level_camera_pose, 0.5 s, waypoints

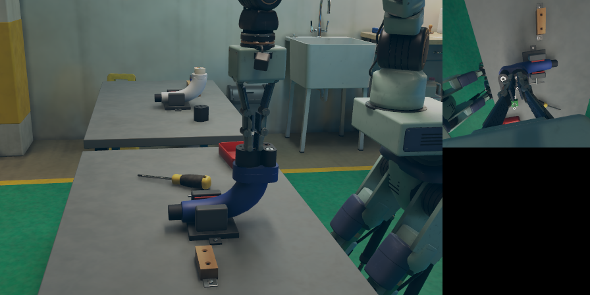R 69 286 948, 0 100 1, -96 0 -30, 8. Base. Camera 476, 1 30 95, 100 -2 0
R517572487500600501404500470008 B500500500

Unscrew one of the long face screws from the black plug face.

R517572487499600501489501401000
